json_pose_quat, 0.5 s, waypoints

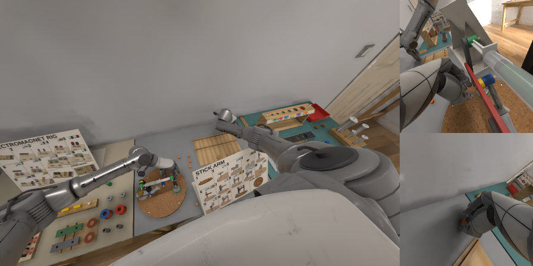R 672 -527 16, 0 0 -100, 35 -94 0, 7, tips 17 38 134, 26 61 135, 7 61 135, -11 43 69. L 421 7 92, -31 5 -95, 14 99 0, 11, tips 16 -37 134, 25 -64 135, 7 -64 135, -11 -65 131. Base. Head -24 52. Camera 125 -32 827, 56 -25 -79, -41 -91 0
{"right": {"position": [0.672, -0.527, 0.016], "rotation": [0.000, 0.984, 0.178, 0.000], "gripper": 0.007, "thumb": [0.017, 0.038, 0.134], "index": [0.026, 0.061, 0.135], "middle": [0.007, 0.061, 0.135], "ring": [-0.011, 0.043, 0.069]}, "left": {"position": [0.421, 0.007, 0.092], "rotation": [0.158, -0.069, -0.985, -0.012], "gripper": 0.011, "thumb": [0.016, -0.037, 0.134], "index": [0.025, -0.064, 0.135], "middle": [0.007, -0.064, 0.135], "ring": [-0.011, -0.065, 0.131]}, "base": [0.000, 0.000, 0.000], "head": [-0.420, 0.908]}

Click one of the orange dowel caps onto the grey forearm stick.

{"right": {"position": [0.671, -0.528, 0.028], "rotation": [0.001, 0.984, 0.177, 0.000], "gripper": 0.000, "thumb": [0.017, 0.049, 0.131], "index": [0.025, 0.056, 0.134], "middle": [0.007, 0.056, 0.133], "ring": [-0.011, 0.044, 0.063]}, "left": {"position": [0.420, 0.007, 0.092], "thumb": [0.017, -0.037, 0.134]}}
